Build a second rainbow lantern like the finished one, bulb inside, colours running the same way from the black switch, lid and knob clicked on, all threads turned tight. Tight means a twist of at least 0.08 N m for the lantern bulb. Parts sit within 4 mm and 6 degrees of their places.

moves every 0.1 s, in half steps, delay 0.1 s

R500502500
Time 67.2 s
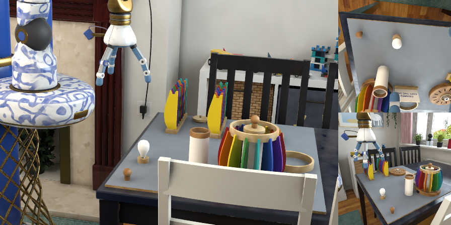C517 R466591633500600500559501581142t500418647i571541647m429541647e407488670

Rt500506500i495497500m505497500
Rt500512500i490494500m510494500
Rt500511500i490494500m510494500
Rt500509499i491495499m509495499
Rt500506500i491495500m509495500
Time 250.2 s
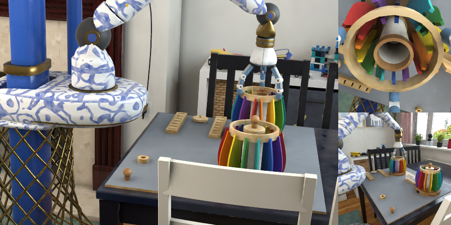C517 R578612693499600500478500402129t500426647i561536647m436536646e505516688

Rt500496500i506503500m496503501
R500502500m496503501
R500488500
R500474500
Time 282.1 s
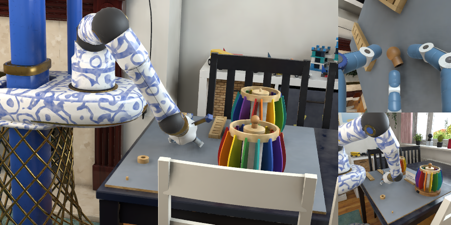C517 R520647673525547585488588454039t500472646i524514647m476514647e462550605

R493484474496500501500
R492480476489500504500
R495478485476500508500
R496474491467500510500
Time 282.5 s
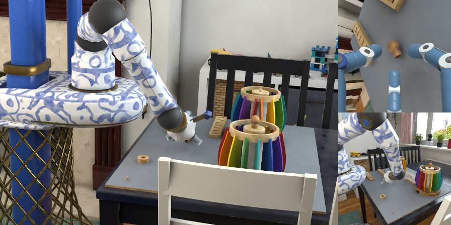C517 R519644668524551583487586451039t500472646i524514647m476514647e461545607

R498474498461500511500
R500474502461500513500
R501476504461500513500
R501476504461498513500
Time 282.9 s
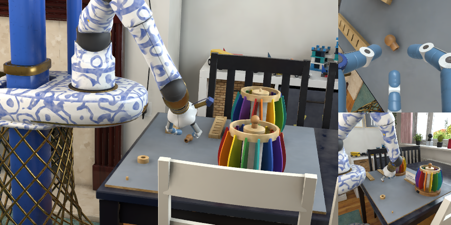C517 R518639666520572566481569431039t500472646i524514647m476514647e465524618

R501476506459498512500
R501478506459500512500
R501478504459500512500
R501478504459500512500
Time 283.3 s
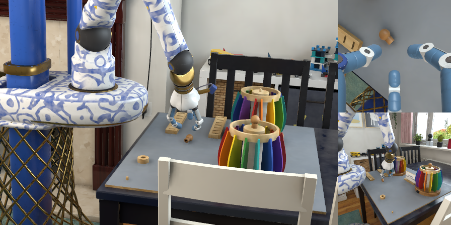C517 R518634667513590543476544414039t500472646i524514647m476514647e472507639

R501478506459500512500
R501478506461500513500
R499480504463498513500
R500484502467498510500
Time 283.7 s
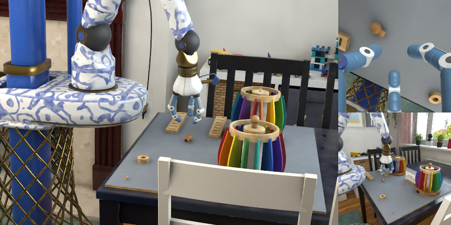C517 R518629667505599515473516405039t500472646i524514647m476514647e476497664

R502492502480500506500
hold
R500504498498500502500
hold
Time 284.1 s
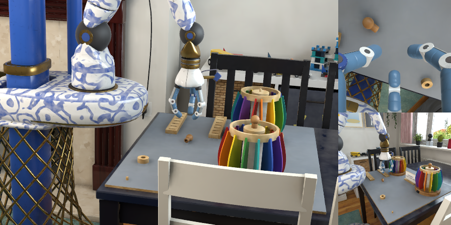C517 R518626667501600501473501404039t500472646i524514647m476514647e476495674

R498502500
R499504504500502502500t500502501i499499500m502499500
R506514532495514503500t500502500i496498499m504498499
R512526562489526506500t500506498i491494497m509495497
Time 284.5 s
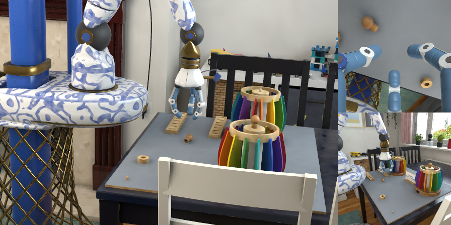C517 R518627667500600500473500404039t500472646i524514647m476513647e477495674

R516538576484532507500t500501500i500499500m501500500e543520561
R515544570487530506500t500499501i502501501m498501501e547528562
R509550547491520502500e546530548
R504552523496510501500
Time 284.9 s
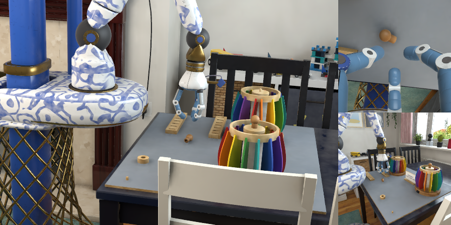C517 R521633680495599491454490412032t500475646i521512646m480512646e486500686

R501536506
R500514502
hold
hold
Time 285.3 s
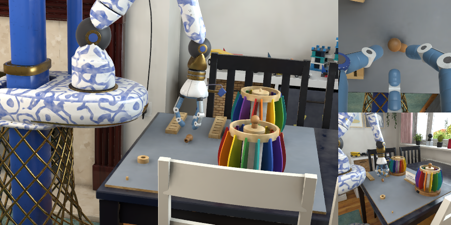C517 R522640683493599490450488414035t500474647i522513647m478512646e493505690

R500518498
R501534496500502500500
R499540496
R499536496
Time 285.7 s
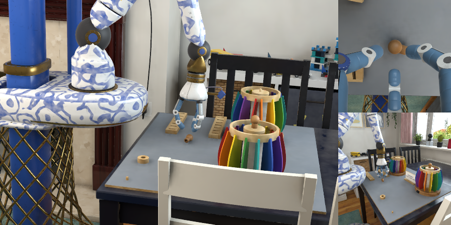C517 R522643683493599490450488414035t500474647i522513647m478512646e495507690

R499534496
R498530498
R498520498
R498508500
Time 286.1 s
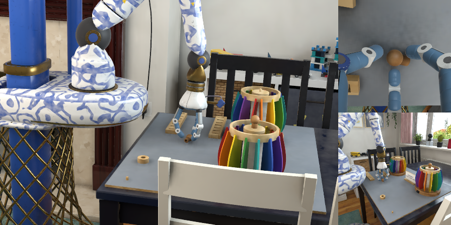C517 R521650682493599490450488415035t500474647i522513647m478512646e501512691

hold
hold
Rt500503500i497499500m502499500
Rt500505500i496498500m504498500
Rt500506500i496497500m504498500
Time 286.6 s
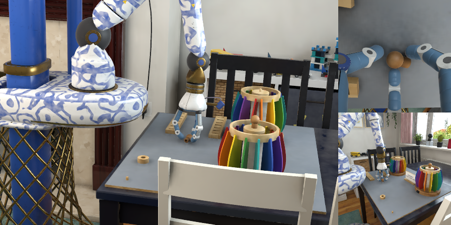C517 R521651682494599490450488415031t500477647i520512647m479512647e501512691

Rt500505500i496497500m504498500
Rt500505500i496497500m504498500
Rt500505500i495498500m504498500
Rt500501500i498499500m502499500
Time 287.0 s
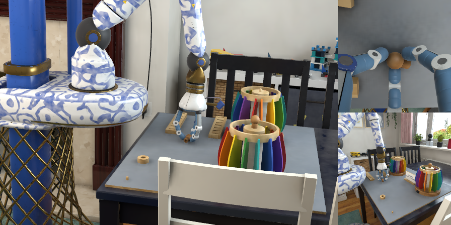C517 R521651682494599490450488415022t500482647i517509647m483510647e501512691

Rt500504498i494497497m505497497
Rt500508496i489494494m510494494
Rt500512494i486492492m514492492
R500500500
R502484502t500510495
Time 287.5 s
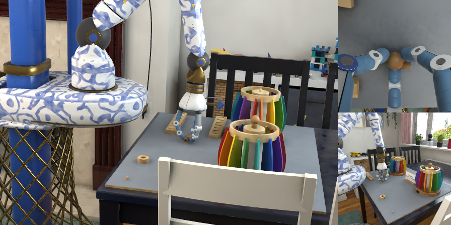C517 R521651682494599490450488415019t500483646i515509646m484509646e501512691

R502468502
R501462504
R501466504
R502478502
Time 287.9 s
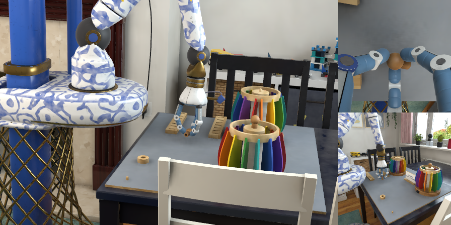C517 R521645683494599490450488414018t500484646i515509646m484509646e497508691

hold
hold
hold
R499502496513496496500
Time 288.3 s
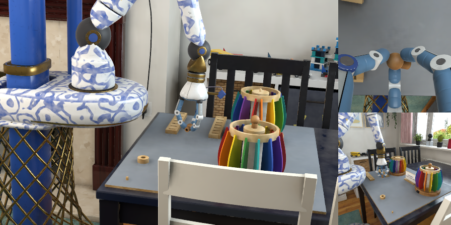C517 R522642683494599490450488415018t500484646i515509646m484509646e494506691

R500500490526492493500
R499498484535490488500
R499498484539490487500
R499498484542490486500
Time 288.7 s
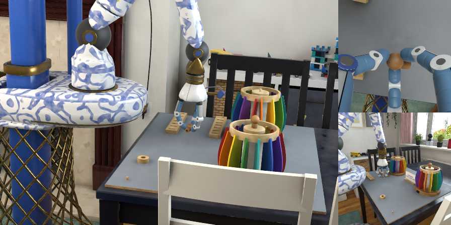C517 R521642682498600504453503412018t500484646i515509646m484509646e493505676

R499498484542490484500
R499498484540490483500e435540341
R499498485540492483500e428554347
R501500484542492484500e424568359
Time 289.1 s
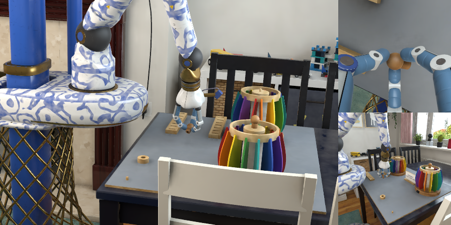C517 R521641680506595532462532413018t500484646i515509646m484509646e484510645

R501502486542492482500e419580370
R499502485540494481500
R499502485540494481500
R500506488540494481500
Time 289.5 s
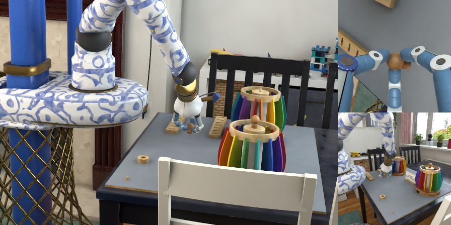C517 R521641677515578560473562426018t500484646i515509646m484509646e465531614

R500510490538496481500
R498512491538498483500
R499516494540498485500
R499522494539498487500
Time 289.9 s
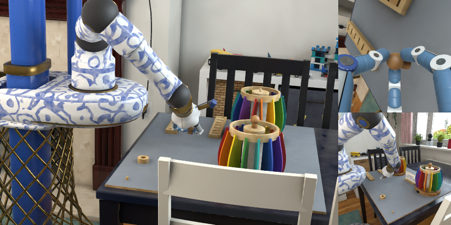C517 R521641676521559578483581443018t500484646i515509646m484509646e455548605

R501526496536500491500e465610483
R500528498526500493500
R500524500513500496500
R500516500504500499500
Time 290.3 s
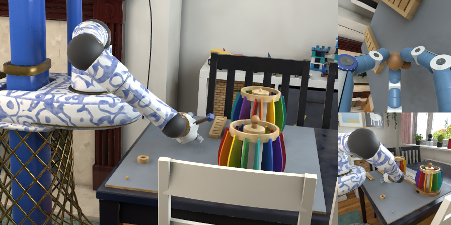C517 R521645676524536590490593465018t500484646i515509646m484509646e448570600

hold
hold
hold
R500508502
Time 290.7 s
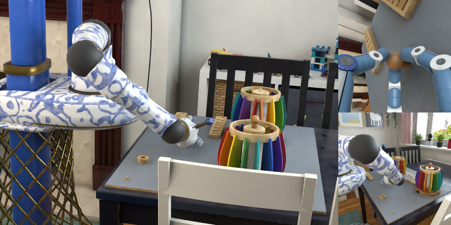C517 R521647676524535591490594467018t500484646i515509646m484509646e448573600

R500514502
R500516500
R500514498
R500510500
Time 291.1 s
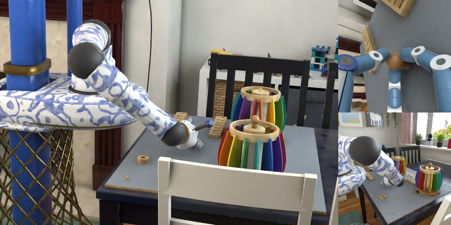C517 R521649676524535591490594467018t500484646i515509646m484509646e448574600

hold
hold
Rt500508497i490494495m510495496
Rt500503499i497498499m503498499
Rt500499500i501500500m499500500
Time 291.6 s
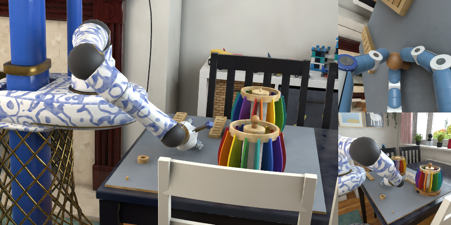C517 R521650676524535591490594467019t500483646i515508646m484509646e448575600

Rt500499500i501501500m499501500
Rt500499500i501501500m499501500
Rt500498500i502502500m498501500
Rt500497500i503502500m497502500
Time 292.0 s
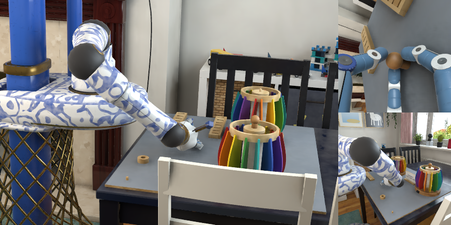C517 R521650676524535591490594467023t500481647i517509647m482510646e448575600

Rt500497499m498501500
Rm499501500
Ri501501500
Rt500499500
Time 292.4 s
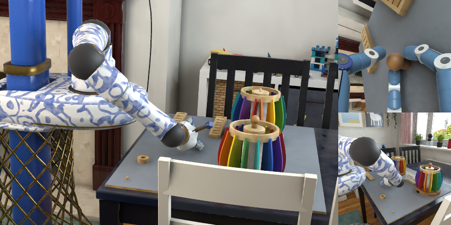C517 R521650676524535591490594467029t500477646i520511647m480511646e448575600

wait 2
R496498487t500495500i504503500m496503500
R492492476
R491488472498500502500
R493488474491500502500m498501500
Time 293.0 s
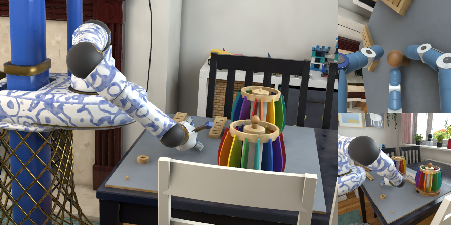C517 R520649673524535591490594467036t500473646i523513647m478513646e447574600

R496484481480500506500i501500500
R496480489470500508500
R498480498461500511500
R500482502459500510500
